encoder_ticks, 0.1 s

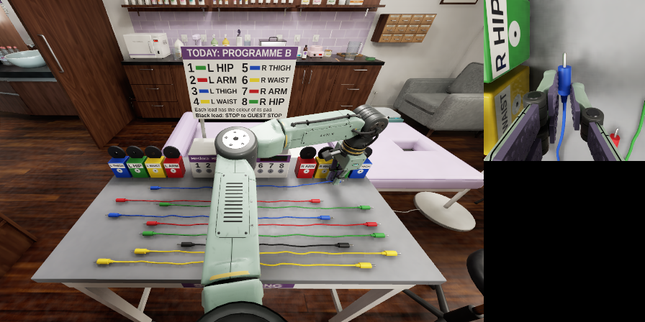R joints -8 102 87 86 -95 -91 6, 711 -341 48, 12 -3 -99, -99 -9 -12, 11. Torso joints 590. Base. Head 0 39. Camera 242 0 511, 78 0 -63, 0 -100 0
1962,3205,3040,3029,969,1015,2117,11,590,0,0,2048,2047,2491

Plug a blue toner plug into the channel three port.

1925,3255,3007,3059,909,971,1947,0,591,0,0,2048,2047,2491
